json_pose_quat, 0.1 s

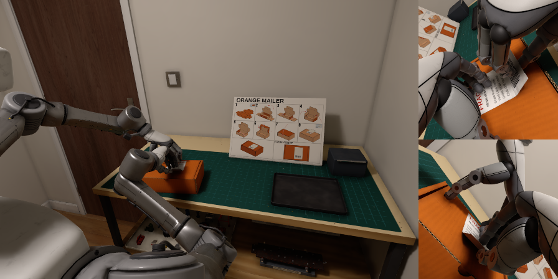R 670 60 946, 49 -21 -85, 86 25 44, 6, tips 17 40 133, 23 61 134, 7 63 136, -11 59 130. L 727 110 935, 2 -2 -100, -27 96 -2, 82, tips 11 -1 134, 25 -100 136, 6 -99 135, -11 -101 132. Base. Camera -42 -355 1419, 86 30 -41, 29 -95 -7
{"right": {"position": [0.670, 0.060, 0.946], "rotation": [0.265, 0.608, 0.744, 0.077], "gripper": 0.006, "thumb": [0.017, 0.040, 0.133], "index": [0.023, 0.061, 0.134], "middle": [0.007, 0.063, 0.136], "ring": [-0.011, 0.059, 0.130]}, "left": {"position": [0.727, 0.110, 0.935], "rotation": [0.009, -0.134, 0.991, -0.011], "gripper": 0.082, "thumb": [0.011, -0.001, 0.134], "index": [0.025, -0.100, 0.136], "middle": [0.006, -0.099, 0.135], "ring": [-0.011, -0.101, 0.132]}, "base": [0.000, 0.000, 0.000]}

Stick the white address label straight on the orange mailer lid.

{"right": {"position": [0.665, 0.060, 0.946], "rotation": [0.254, 0.609, 0.749, 0.066], "gripper": 0.007, "thumb": [0.017, 0.040, 0.134]}, "left": {"position": [0.726, 0.111, 0.919], "rotation": [0.002, -0.134, 0.991, -0.012], "gripper": 0.067, "thumb": [0.012, -0.009, 0.135], "index": [0.025, -0.099, 0.136], "middle": [0.006, -0.102, 0.137]}}
